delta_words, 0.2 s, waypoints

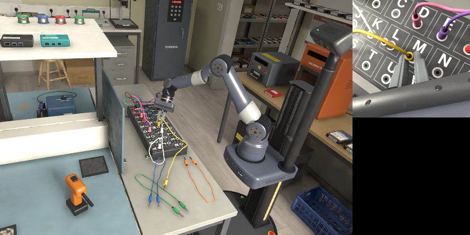R 1 841 1315, -21 82 -54, -93 1 37, 12. Base. Camera 924, 6 52 85, 99 -12 0

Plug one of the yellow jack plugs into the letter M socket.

R down 13 near 1 tipaway 1 tipleft 1 close 12 B500501500
